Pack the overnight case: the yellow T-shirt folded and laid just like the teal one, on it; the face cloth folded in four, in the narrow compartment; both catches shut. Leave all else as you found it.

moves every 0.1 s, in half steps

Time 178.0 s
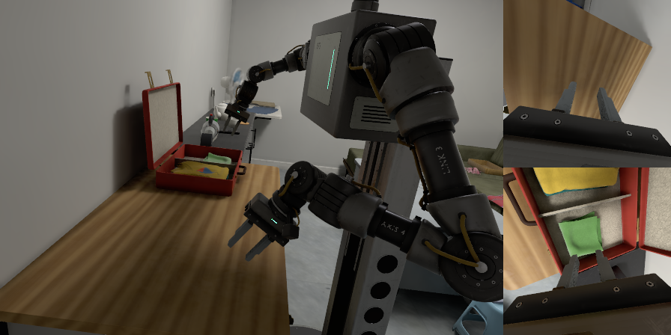C518 R480586640466594502406466505032e559493641 L501601414443582504418443506040e592566364

R500496498500500500503
R496482496
R490466494
R486454492
R484448489500500502500
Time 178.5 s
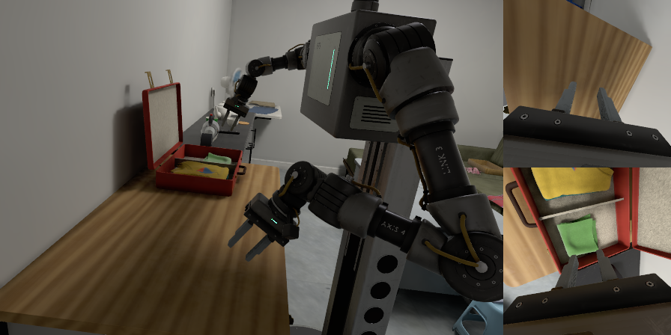C518 R478578638465594502406465505035e560493641 L501601414443582504418443506040e592566364

R480444487
R478442487500500502504
R472440485500500502500
R471438483500500502506
R467438481500500502500
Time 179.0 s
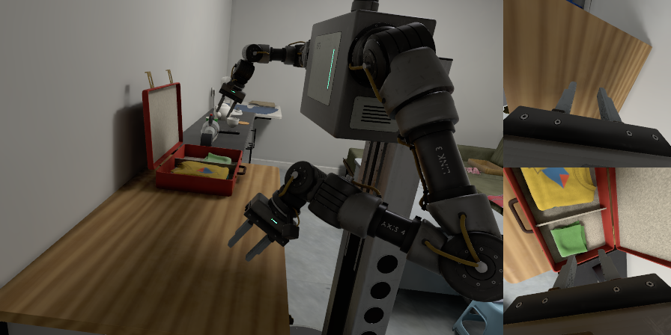C518 R471562634463593502407463505041e557492641 L501601414443582504418443506040e592566364

R465438481500500502500
R461438481500500502500
R457440479500500502503
R453438474500500502500
R457442475
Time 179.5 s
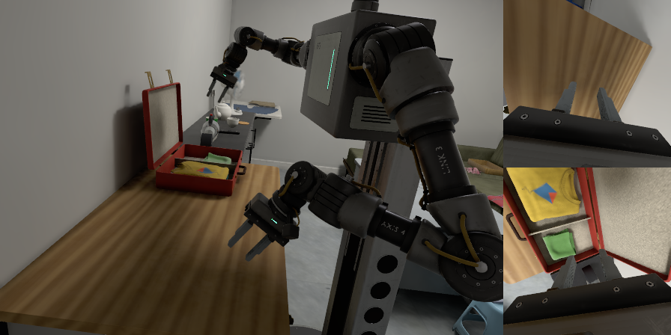C518 R460545628461592502408461505044e546490641 L501601414443582504418443506040e592566364

R472466485
hold
R502500500
hold
hold
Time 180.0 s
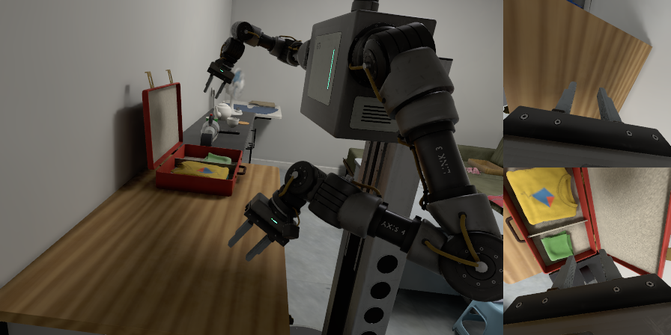C518 R458543627461592502408461505044e541490640 L502601414443582504418443506040e592566364

R498500500
hold
hold
R502500500500500502500e506494500
Re506490500 Le504502504
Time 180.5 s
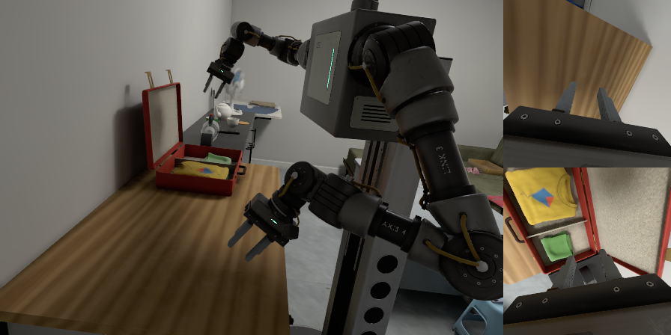C518 R458543627460592502408460505044e542489640 L501601414443582504418443506040e593566365

hold
hold
hold
Re498496500
Re498494498
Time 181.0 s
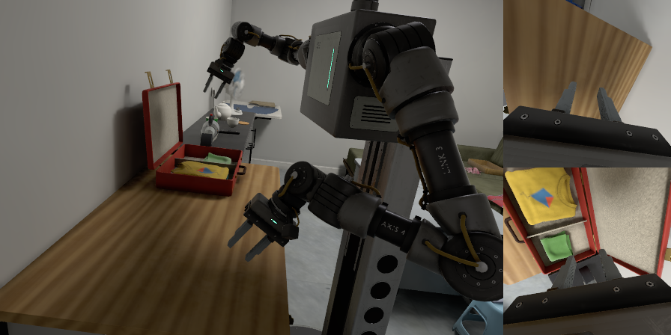C518 R458543627460592502408460505044e542489641 L501601414443582504418443506040e592566365

Re498492498
Re500490500
Re500484498
Re504486498
Re506458500 Le500500498
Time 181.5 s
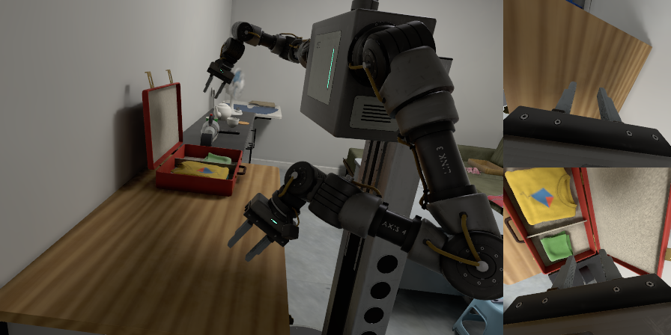C518 R458543627460592502408460505044e543487641 L501601414443582504418443506040e593566366

Re510446496
Re506434492
Re504432490
R494494496500500500503e494442488
R474470487e475442483
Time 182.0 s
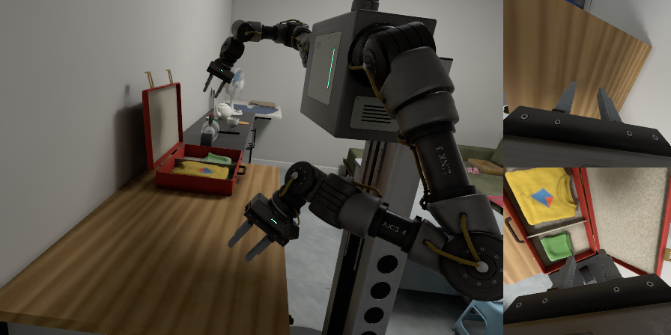C518 R457542626461592502408461505044e544471639 L501601414443582504418443506040e593566365

R453448476500500502500e457430475
R439442470 Le500500500
R437448468500500502500
R437460470500500502500
R437470474500500504504
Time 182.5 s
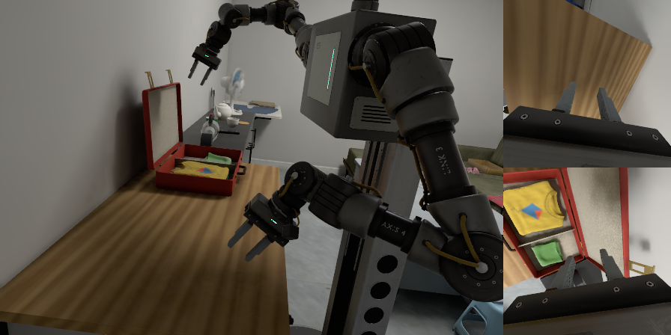C518 R441528619459591503409459505051e530453630 L501601414443582504418443506040e592566365

R439484478
R441492482
R440498484
R440500486500500502503
R442500488
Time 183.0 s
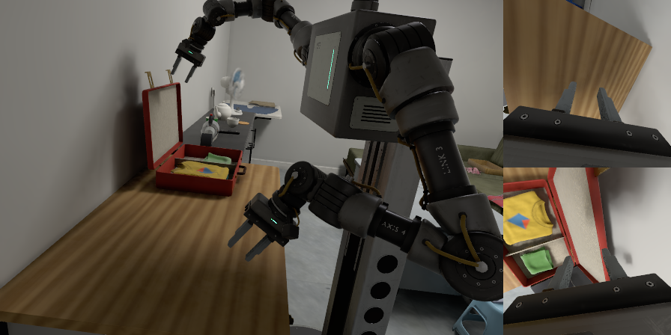C518 R425527614458591503409458505054e515448621 L501601414443582504418443506040e592566365

R446500492
R452502492
R462502495
R478500495
R494500498500500500503
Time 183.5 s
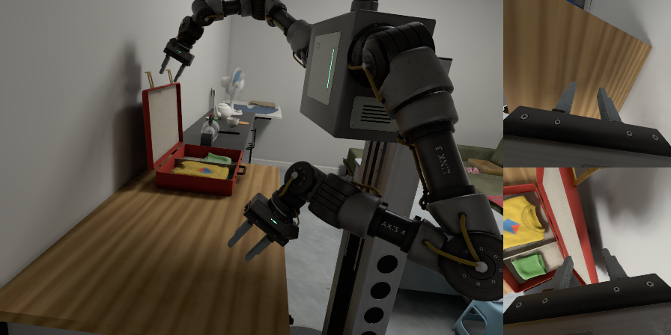C518 R415528612458591502409458505054e505448614 L501601414443582504418443506040e592566364

hold
R502500502
hold
hold
hold
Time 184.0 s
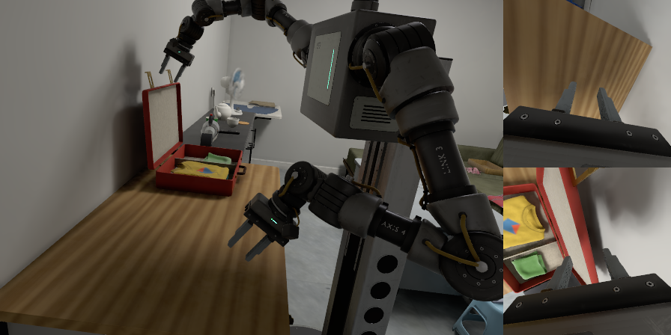C518 R415528612458591502409458505057e505448614 L501601414443582504418443506040e592566364

hold
hold
hold
R500498500
hold
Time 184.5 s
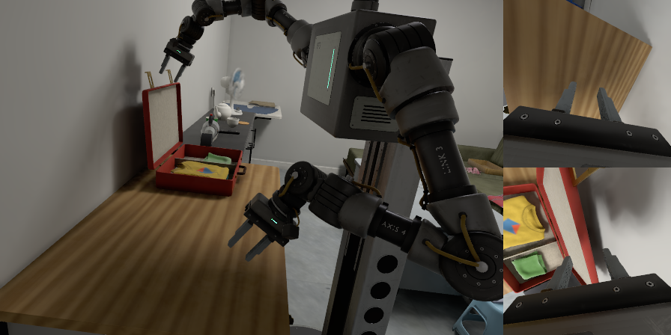C518 R415528612458591502409458505057e505448614 L501601414443582504418443506040e592566364

R502498500
hold
hold
hold
R492514502
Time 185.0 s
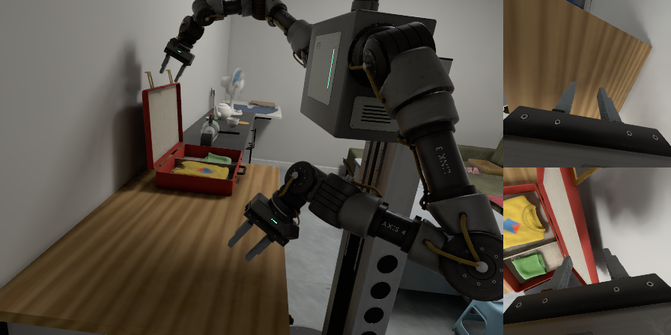C518 R415528613458591502409458505057e505448614 L501601414443582504418443506040e592566364

R486530502500500502497
R480542501
R478544503500500500495
R478542503500500500500
R482536501500500502496
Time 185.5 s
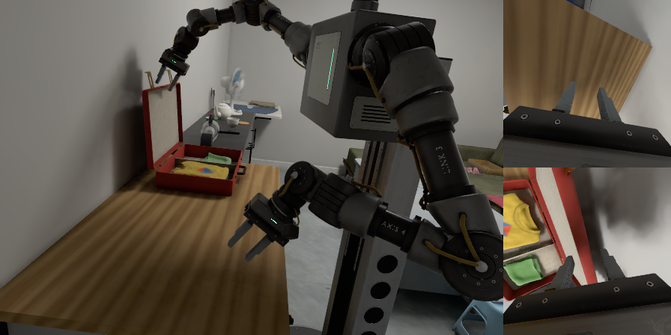C518 R410539613458591502409458505046e499453613 L501601414443582504418443506040e592566364

R488526500
R492518500
hold
hold
hold
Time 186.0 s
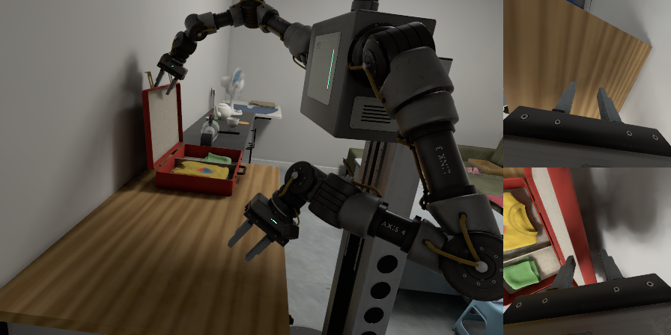C518 R408542613457590502410457505046e497456612 L501601414443582504418443506040e592566364

hold
R510506498
R520510497500500498500
R526506499502500500500
R528498499502500504500
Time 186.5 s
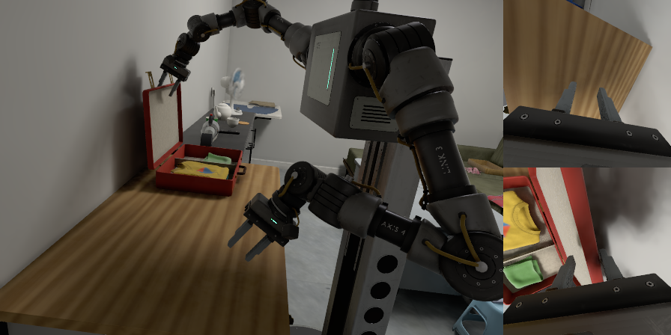C518 R412543613457590503410457505046e499456614 L501601414443582504418443506040e592566364

R532498499500500506497
R534498497500500508497
R538498499500500508500
R540500499500500506500
R540500499500500508500
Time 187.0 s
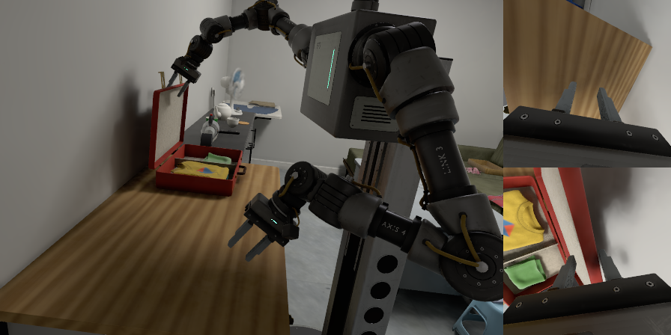C518 R422542612451587503413450505043e510456622 L501601414443582504418443506040e592566364

R542500497502500508500
R544498497502500508500
R544498497500500508500
R546500498500500510500
R548502498502500510500
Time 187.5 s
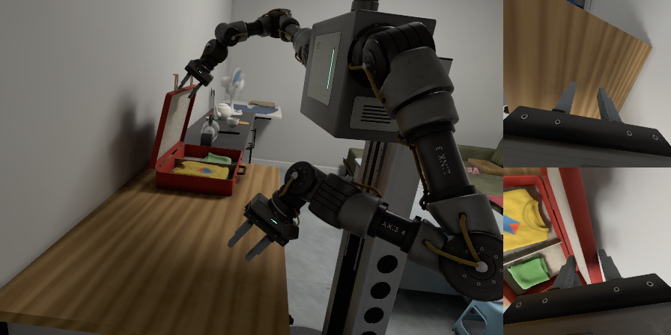C518 R433542612443582504418443505043e525462632 L501601414443582504418443506040e592566364

R548504498502500510500
R548506500500500510500e567586538
R546508498500500508500e563626536
R538510493500500508500e539674519
R536512493500500508500e524696501
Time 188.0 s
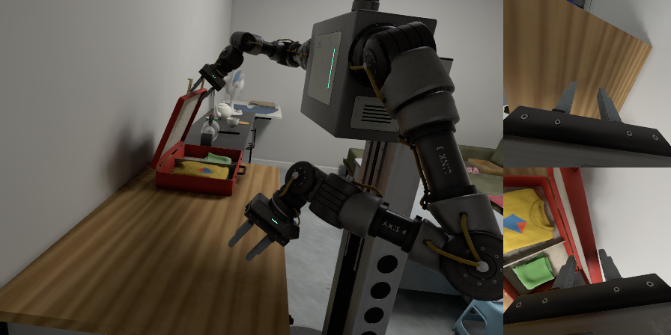C518 R445544610436576503424435505043e540492640 L502601414443582504418443506040e593566365

R542518497502500508500e525662485
R548522500502500508500e541610483
R550522500502502508500e552578486
R554526500502502508500e564564486
R552532500502502510500e573556482
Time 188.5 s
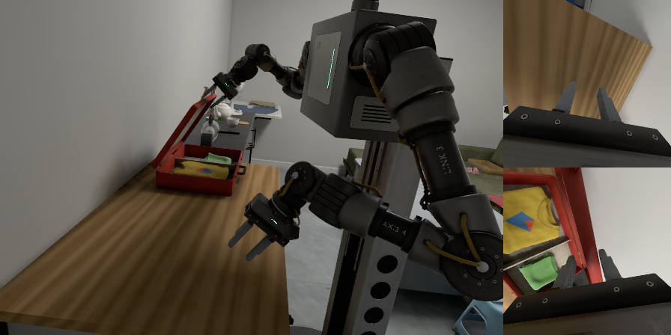C518 R458550610429571504430429504043e551523636 L502601414443582504418443506040e593566365

R550538500502500508500e583550481
R546540498502500508500e587542477
R544540497500500508500e587546469
R544542497500500508500e582562453
R540542499500500508500e574576438 Le500500500
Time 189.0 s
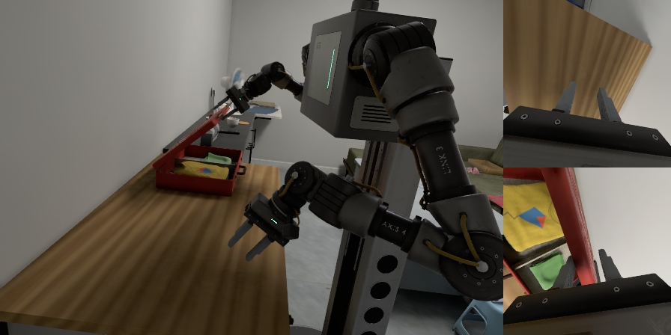C518 R470561609424565504435424504043e573537628 L502601414443582504418443506040e593566365

R538546499500500508500e568580428
R534546497502500508500
R532546497502500508500
R530548497500500508500
R528548497500502506500
